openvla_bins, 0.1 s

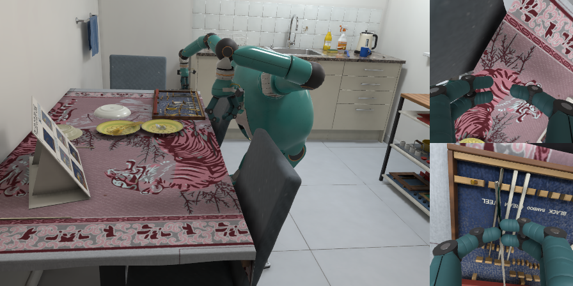R -213 -370 2506, -4 92 38, 33 38 -86, 0, tips 0 -9 130, 12 6 131, -12 6 131. L 23 -73 1227, -6 92 39, -79 20 -58, 21, tips 0 20 130, 12 -18 130, -12 -18 130. Base. Camera 690, 6 -92 -38

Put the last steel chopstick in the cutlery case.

130 128 136 128 139 133 0 128 128 128 128 128 128 128 128 128 128 128 128 128 128 128 44 128 128 128 128 128 128 128 128 128 128 128 128
